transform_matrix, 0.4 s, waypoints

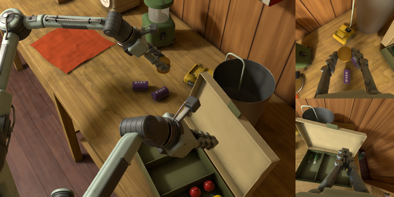R 665 28 270, 71 23 -67, 31 -95 0, 0. L 613 455 144, 65 8 -76, 11 -99 0, 47. Camera 466 -399 949, 7 65 -76, 99 -12 0
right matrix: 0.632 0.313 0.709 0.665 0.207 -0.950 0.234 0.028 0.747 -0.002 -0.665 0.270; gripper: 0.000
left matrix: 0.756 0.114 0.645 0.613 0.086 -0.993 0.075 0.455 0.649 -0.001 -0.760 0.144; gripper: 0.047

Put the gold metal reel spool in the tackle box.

right matrix: 0.632 0.312 0.709 0.665 0.206 -0.950 0.234 0.028 0.747 -0.002 -0.665 0.270
left matrix: 0.738 -0.273 0.618 0.590 -0.207 -0.962 -0.178 0.312 0.643 0.004 -0.766 0.144; gripper: 0.028
